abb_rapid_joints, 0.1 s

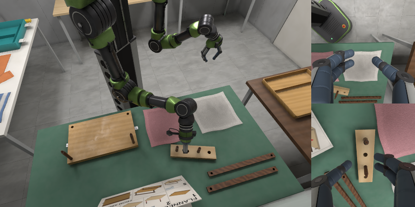R joints -6 2 106 148 87 56, 508 -233 946, 0 3 -100, -58 81 3, 45, tips 0 -32 145, 12 30 146, -12 30 147. L joints 6 -12 142 -24 -96 -151, 375 294 1068, 0 0 -100, 72 70 0, 36, tips 0 27 145, 12 -26 147, -12 -26 146. Torso joints 732. Base. Camera 630 -585 1773, -37 46 -80, 81 58 -4
T_ROB_R: MoveAbsJ [-5.6,2.1,106.2,147.8,86.6,56.2], vmax, fine, tool0;
T_ROB_R: g_MoveTo 45.0;
T_ROB_R: Set_thumb [0.0,-31.9,145.1];
T_ROB_R: Set_index [11.5,30.0,146.1];
T_ROB_R: Set_middle [-11.5,30.5,146.5];
T_ROB_L: MoveAbsJ [5.5,-12.3,142.5,-23.9,-96.1,-151.4], vmax, fine, tool0;
T_ROB_L: g_MoveTo 35.7;
T_ROB_L: Set_thumb [0.0,27.0,145.2];
T_ROB_L: Set_index [11.5,-26.2,146.8];
T_ROB_L: Set_middle [-11.5,-25.5,146.1];
Set_torso [731.8];
Set_base [0.0,0.0,0.0];

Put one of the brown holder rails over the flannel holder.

T_ROB_R: MoveAbsJ [-5.6,1.9,106.5,147.8,86.7,56.1], vmax, fine, tool0;
T_ROB_R: g_MoveTo 44.8;
T_ROB_R: Set_thumb [0.0,-32.0,145.1];
T_ROB_R: Set_index [11.5,30.1,146.0];
T_ROB_R: Set_middle [-11.5,30.2,146.4];
T_ROB_L: MoveAbsJ [5.4,-12.5,142.7,-24.0,-96.1,-151.3], vmax, fine, tool0;
T_ROB_L: g_MoveTo 35.9;
T_ROB_L: Set_thumb [0.0,27.3,145.2];
T_ROB_L: Set_index [11.5,-25.9,146.2];
T_ROB_L: Set_middle [-11.5,-25.9,146.2];
Set_base [47.9,26.6,0.2];
